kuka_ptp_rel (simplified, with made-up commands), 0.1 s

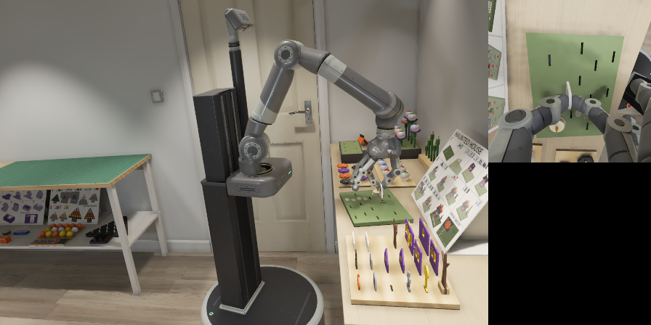R joints -16 21 -19 106 -13 68 135, 551 -8 117, -7 -3 -100, -93 -35 8, 0, tips 0 -12 175, 30 95 176, 0 10 177, -30 95 176. Torso joints 659. Base. Camera 685 -1289 649, -45 84 -31, 89 43 -12

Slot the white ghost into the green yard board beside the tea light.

PTP_REL {A1 -1.89, A2 0.16, A3 0.61, A4 0.10, A5 0.14, A6 -0.28, A7 2.21}
